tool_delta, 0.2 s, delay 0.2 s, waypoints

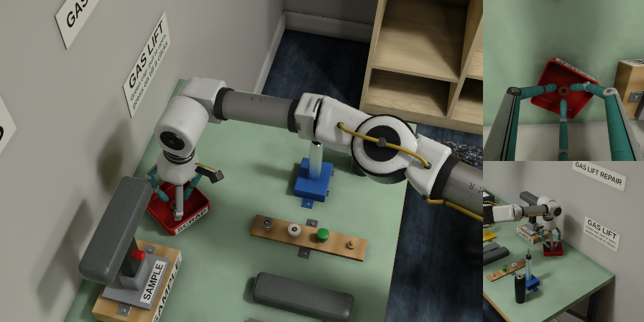R -181 1136 731, -15 98 8, -77 -7 -63, 33, tips 0 -23 199, 20 12 199, -20 11 199. Camera 1160, -3 80 59, 100 3 0

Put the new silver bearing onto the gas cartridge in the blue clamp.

R579441431505510500504t500498500i502501501m498501500
